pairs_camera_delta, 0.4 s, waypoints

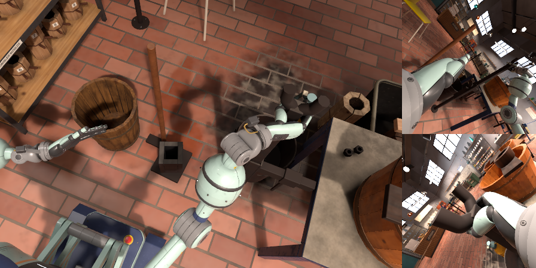R 253 -87 753, 36 -81 47, 92 39 -4, 17, tips 8 32 122, 17 70 123, 4 59 123, -12 69 121. L -369 63 947, 89 44 -12, -45 80 -40, 28, tips 55 -104 75, 26 -140 101, 5 -154 102, -18 -145 97. Camera 1719, 7 -39 -92

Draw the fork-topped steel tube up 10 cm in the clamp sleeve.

R: position x=-1 y=+0 z=-10 rotation rx=-1.6 ry=+1.9 rz=-1.2 grip=-14 thumb thumb_x=+11 thumb_y=+32 thumb_z=-14 index index_x=+3 index_y=-15 index_z=-3 middle middle_x=+0 middle_y=-5 middle_z=-2 ring ring_x=+0 ring_y=-3 ring_z=-1 | L: position x=-2 y=+1 z=-1 rotation rx=+0.0 ry=+0.1 rz=+0.3 grip=+1 thumb thumb_x=+0 thumb_y=+0 thumb_z=+0 index index_x=+1 index_y=-2 index_z=-3 middle middle_x=+0 middle_y=+0 middle_z=+0 ring ring_x=+0 ring_y=+0 ring_z=+0
